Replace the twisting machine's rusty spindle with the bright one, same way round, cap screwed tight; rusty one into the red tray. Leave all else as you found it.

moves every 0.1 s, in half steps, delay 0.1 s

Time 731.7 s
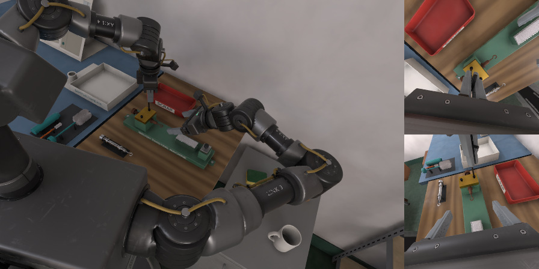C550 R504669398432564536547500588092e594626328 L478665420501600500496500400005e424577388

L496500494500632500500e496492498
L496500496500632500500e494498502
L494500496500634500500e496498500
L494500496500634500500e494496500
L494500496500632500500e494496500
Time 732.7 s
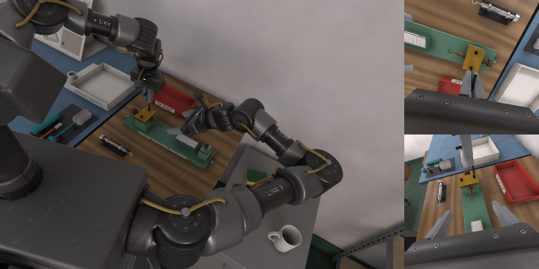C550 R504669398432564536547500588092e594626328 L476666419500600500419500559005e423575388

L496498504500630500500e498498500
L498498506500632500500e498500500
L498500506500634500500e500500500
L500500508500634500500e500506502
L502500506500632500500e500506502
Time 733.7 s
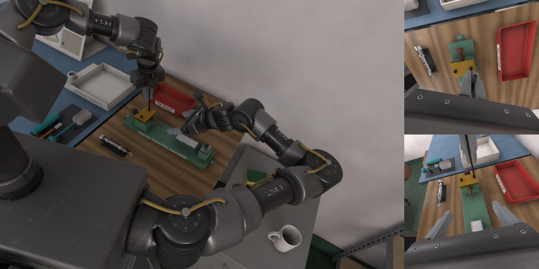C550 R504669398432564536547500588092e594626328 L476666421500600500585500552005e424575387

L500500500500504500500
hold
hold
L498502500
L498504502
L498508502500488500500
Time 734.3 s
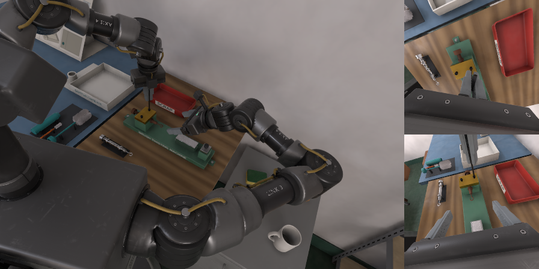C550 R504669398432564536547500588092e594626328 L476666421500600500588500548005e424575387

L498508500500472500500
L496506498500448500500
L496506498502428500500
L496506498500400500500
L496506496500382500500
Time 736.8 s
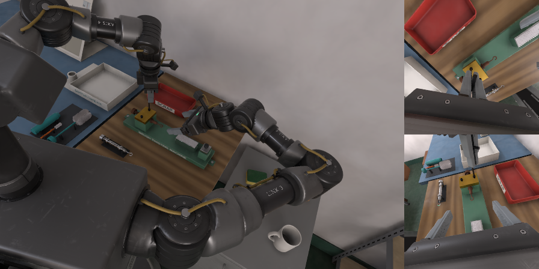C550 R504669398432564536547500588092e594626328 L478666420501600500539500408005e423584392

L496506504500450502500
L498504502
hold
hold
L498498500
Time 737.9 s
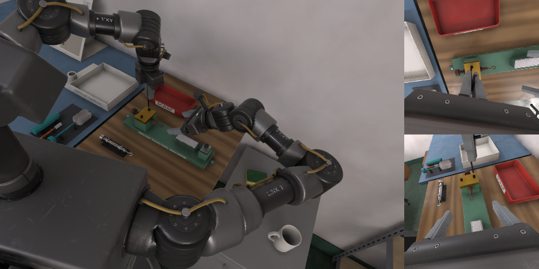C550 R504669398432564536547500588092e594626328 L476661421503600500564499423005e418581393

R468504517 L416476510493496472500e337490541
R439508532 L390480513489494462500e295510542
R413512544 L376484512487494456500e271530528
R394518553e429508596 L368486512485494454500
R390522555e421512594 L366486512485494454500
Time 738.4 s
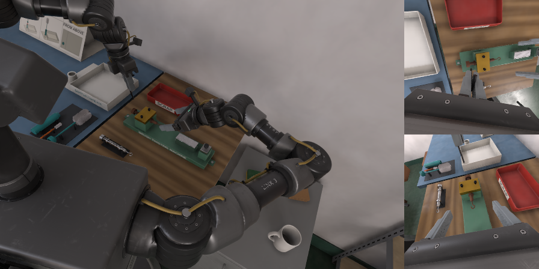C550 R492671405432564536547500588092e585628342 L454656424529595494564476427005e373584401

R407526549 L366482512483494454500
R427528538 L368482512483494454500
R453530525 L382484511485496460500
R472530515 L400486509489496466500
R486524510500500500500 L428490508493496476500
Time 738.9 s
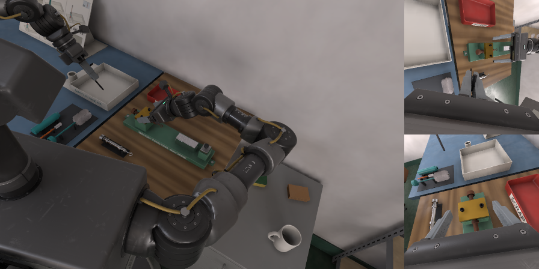C550 R474678414433564536547500588092e572632355 L424653427561578485553446434005e334597391

R494516504 L452492505494498484500
R498506502 L478496501496500492500
hold
R500500500
hold
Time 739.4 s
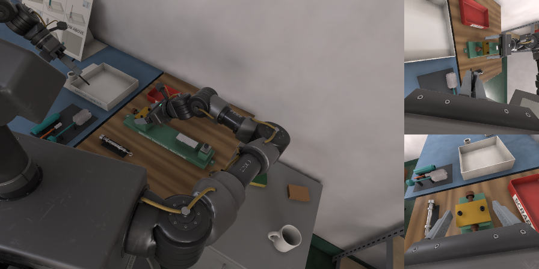C550 R473681415432564536547500588092e571634356 L416651428569571484548439437005e328600387

L500500500
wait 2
R500498500
R500498498500500500460
R500498498500500500460
R500498498500500500460
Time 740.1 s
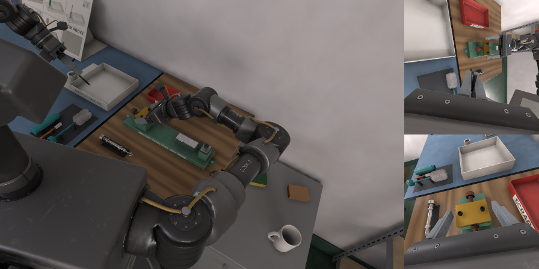C550 R472680415432564536547500588074e571634356 L416651428569571484548439437005e328600387

R500498500500502500460
R500498500502500500490
R500498500502500500490
R500500500500500500490
hold
hold
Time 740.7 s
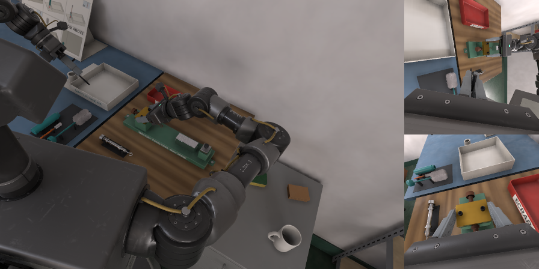C550 R472680415433564536548500588072e571634356 L416651428569571484548439437005e328600387

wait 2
R500498500
R500496500
R500492500
R500488500
R500486498
R500488498
hold
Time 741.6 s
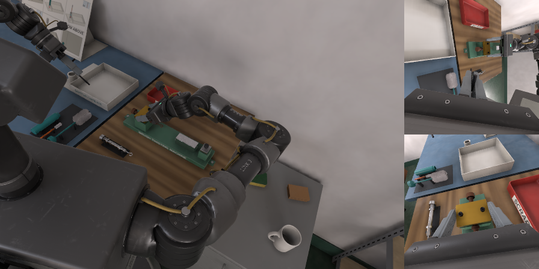C550 R472679415433564536548500588072e571633356 L416651428569571484548439437005e328600387

R502494500
hold
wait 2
R500490498
R500482496
R502472484
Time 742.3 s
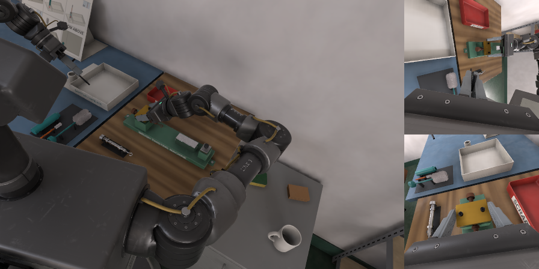C550 R473678415433564536548500588072e571632356 L416651428569571484548439437005e328600387

R507468466
R512474438
R516488414
R519516392
R521542383
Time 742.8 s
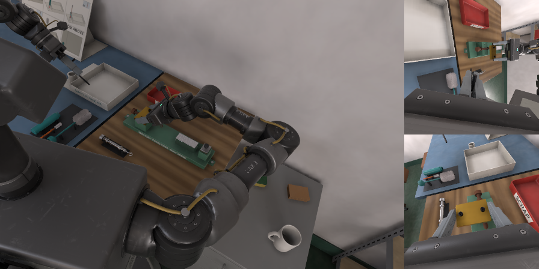C550 R475673403433564537548500588072e578630349 L416651428569571484548439437005e328600387

R519568384
R517578398e534560437
R514580422e522556445
R512572446
R507556472
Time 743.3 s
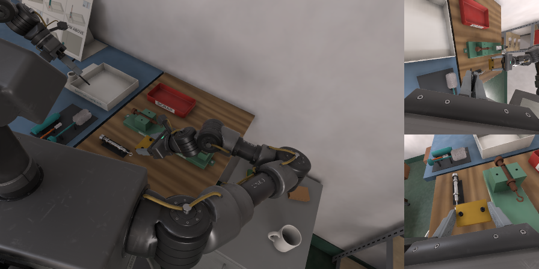C550 R479689380433564537548500588072e586643336 L416651428569571484548439437005e328600387

R502540488
R500524498
R500514500
hold
hold
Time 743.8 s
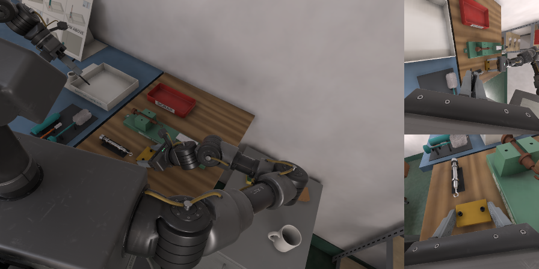C550 R479697378433564536548500588072e586648333 L416651428569571484548439437005e328600387

R500500498
hold
hold
R500502500502500500520
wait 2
R500500500500500500500
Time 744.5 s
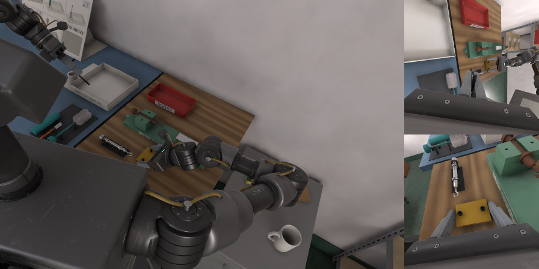C550 R479697378433564537548500588090e586649332 L416651428569571484548439437005e328600387

hold
hold
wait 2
R500496500
R500488500
R498474502500500500496
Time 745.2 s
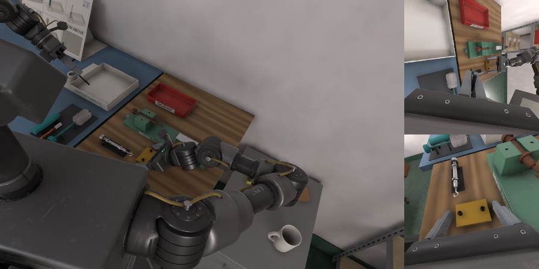C550 R479697378433564536548500588092e586648333 L416651428569571484548439437005e328600387

R496458506500500498500
R489440524500500498460
R481426545498500496460
R470422573496500494468
R461428597494500492500
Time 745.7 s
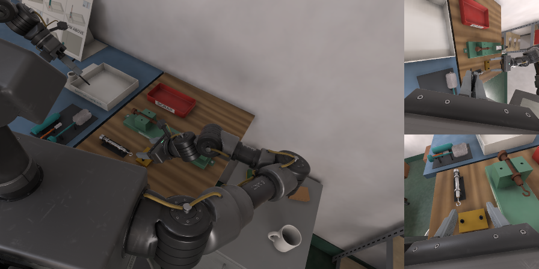C550 R477684383433565536548500588052e582637343 L416651428569571484548439437005e328600387

R455442615494500490500e425428594
R451460623494500488500e415438590
R453482617496500488500e416458576
R457498607496500490500e416474564
R468506585e433484546
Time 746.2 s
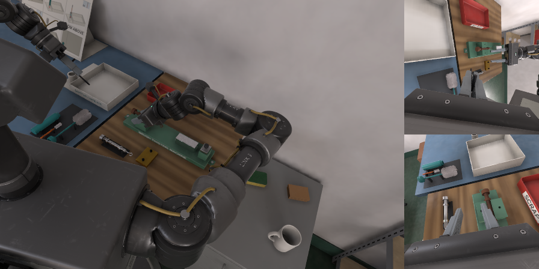C550 R466674410439572533547500588042e563624363 L416651428569571484548439437005e328600387

R478508559498500496500e453492529 Le498496498
R489508534
hold
hold
hold
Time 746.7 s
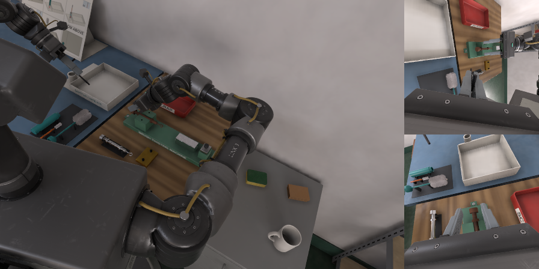C550 R462676420441574532547500588042e557623367 L416651428569571484548439437005e328600387

hold
R498506500
R496514502
R494526504500502498500
R494534506
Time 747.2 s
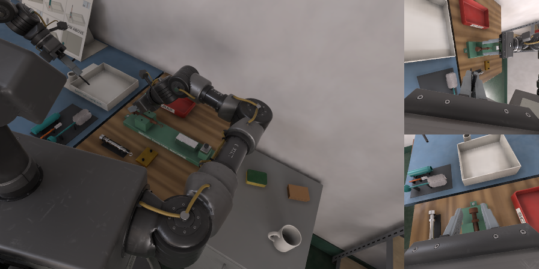C550 R462678421441574532547500588042e556625367 L416651428569571484548439437005e328600387

R494538506
R496534504
R498526500
R500516500
hold
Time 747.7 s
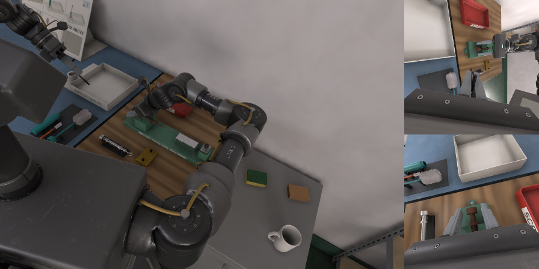C550 R461685422442575532548500588042e554629368 L416651428569571484548439437005e328600387

R500502500
hold
R500500500500500500460
R500500500500500500460
R500500500500500500460
R500498500500500500466
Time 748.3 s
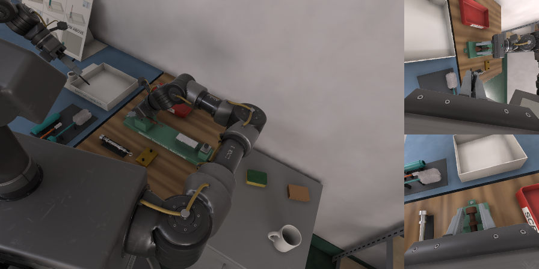C550 R461686422442575532548499588024e554630368 L416651428569571484548439437005e328600387

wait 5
R500500498
hold
hold
hold
R500494500
R500486500
R500472500
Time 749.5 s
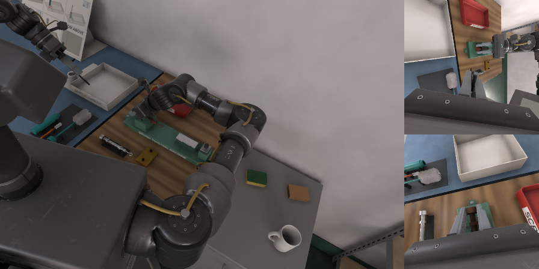C550 R461685422442575532548499588023e554629368 L416651428569571484548439437005e328600387

R502462500
R506456508
R511458518500502500500
R521470543500504500500
R532486565500506500500
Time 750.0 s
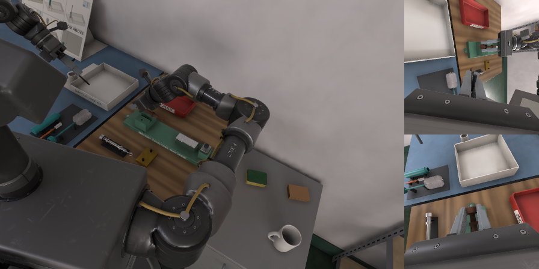C550 R463676425442574533549499587023e555623368 L416651428569571484548439437005e328600387

R543506589500508500500
R551518607500510500500
R557526616500510500500
R559528618500510498500
R553526606502510498500
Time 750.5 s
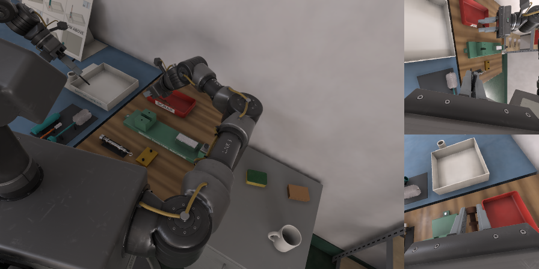C550 R475680449444575536554501584023e547623372 L416651428569571484548439437005e328600387

R543520589502508498500
R532516565502508500500
R521510543
R511506520
hold
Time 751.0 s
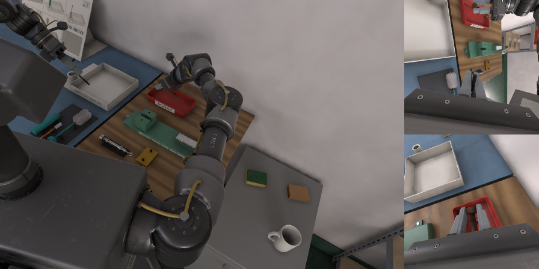C550 R482684464446574539558500581023e535623376 L416651428569571484548439437005e328600387

R502498500
hold
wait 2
R500504498
R500512498
R500524498
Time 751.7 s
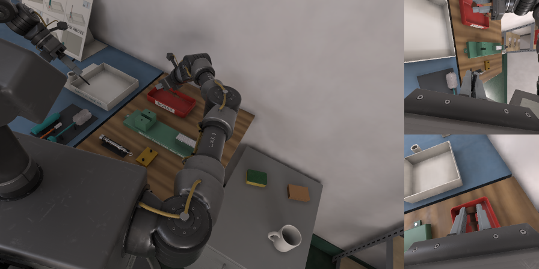C550 R482684464446574539558500581023e535623376 L416651428569571484548439437005e328600387

R500534500
R500540500
R500542498
R500536498500500498500
R500526498
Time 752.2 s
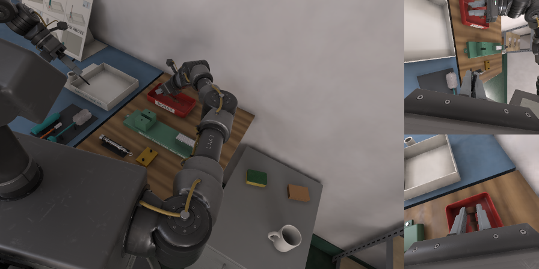C550 R482693464446574539558500581023e534628376 L416651428569571484548439437005e328600387

R500516500
R502510500
hold
hold
hold
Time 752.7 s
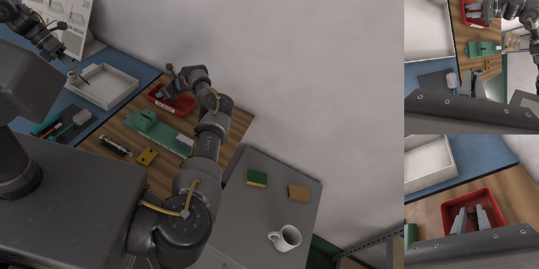C550 R482696464446575539558499581023e533630376 L416651428569571484548439437005e328600387

R500500500500500500511
hold
hold
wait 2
R500498498
hold
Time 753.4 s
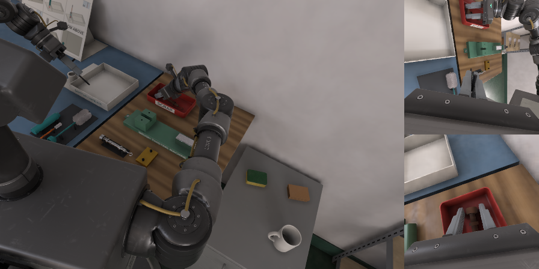C550 R482697464446575539558499581034e532630376 L416651428569571484548439437005e328600387

hold
R500496500
R500490500
R500476500
R500460498
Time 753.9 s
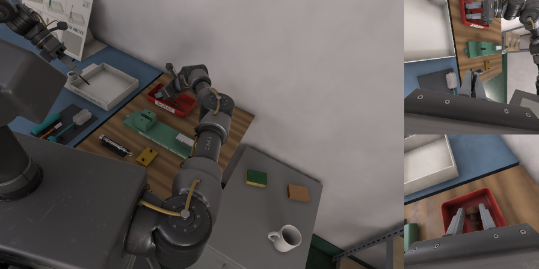C550 R482695464446575539558499581034e533629376 L416651428569571484548439437005e328600387

R494452488
R483452472498498500500
R469460447498496500508
R454474423500494500500
R441490400500494500500
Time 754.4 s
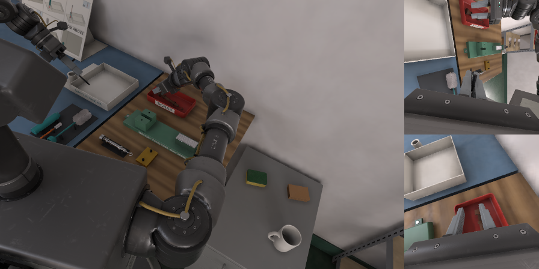C550 R478685457446575538557500582041e543624374 L416651428569571484548439437005e328600387

R431500384500494502500
R425504376498494502500
R426506374498492502500
R424504374
R425506376500492500500
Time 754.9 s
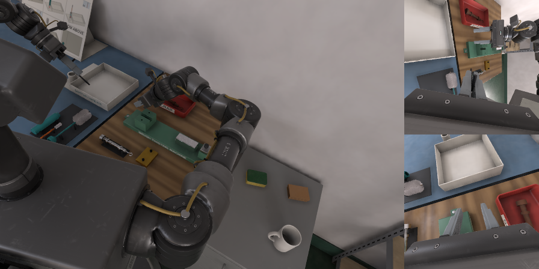C550 R462685430444575536553500584042e551630369 L416651428569571484548439437005e328600387

R424506374500492500500
R425506376500492500500
R429504382498494502500
R437504394498494502500
R450504417
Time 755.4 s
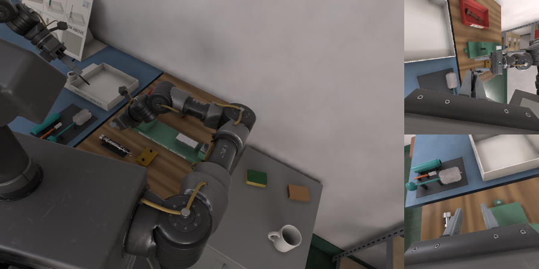C550 R444686402442574533549500587042e545634371 L416651428569571484548439437005e328600387

R464502441500496500500
R479502467
R490500486
R498500496
hold
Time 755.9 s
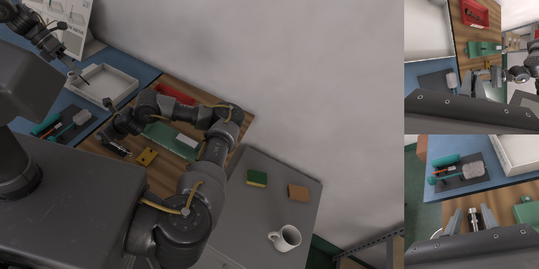C550 R438687391441574532548500588042e541635373 L416651428569571484548439437005e328600387

hold
R498506500e498500500
R496514502e498504500
R492526504
R490534506500498500500
R490538504
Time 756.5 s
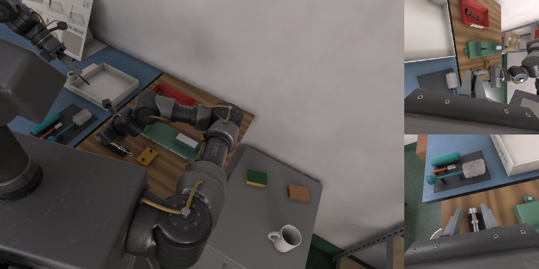C550 R437690392441574532547500588042e540637372 L416651428569571484548439437005e328600387

R494536502
R496526500
R498516500
hold
hold
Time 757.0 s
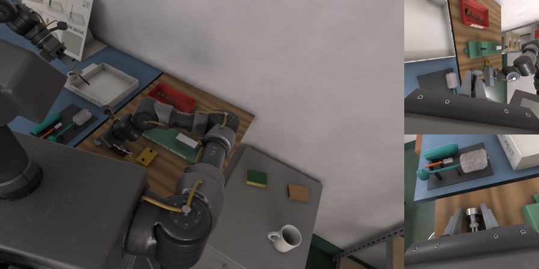C550 R435697392441574531547500588042e539642371 L416651428569571484548439437005e328600387

hold
R500500500500500500460
R500500500500500500460
R500500500500500500460
R500498498500500500472
hold
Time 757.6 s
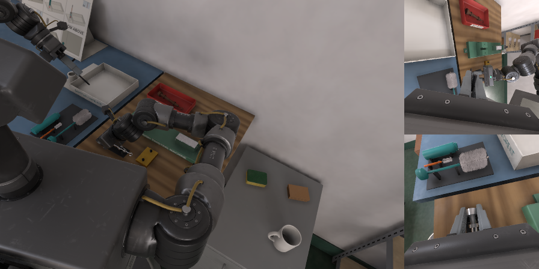C550 R435697393441574531547500588023e539642371 L416651428569571484548439437005e328600387

hold
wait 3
R502492500
R502484502
R506466506
R512452514500500500500
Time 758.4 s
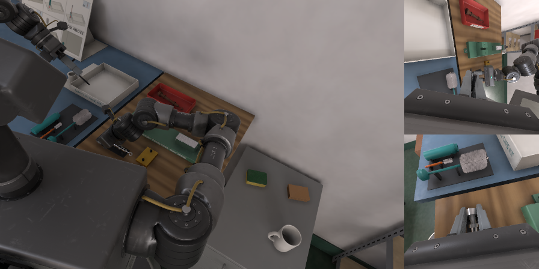C550 R436695393441574531547500588023e540640372 L416651428569571484548439437005e328600387

R529436533500500502500
R545432553502500504500
R564432576
R575442590504500506500
R579458594504500506500
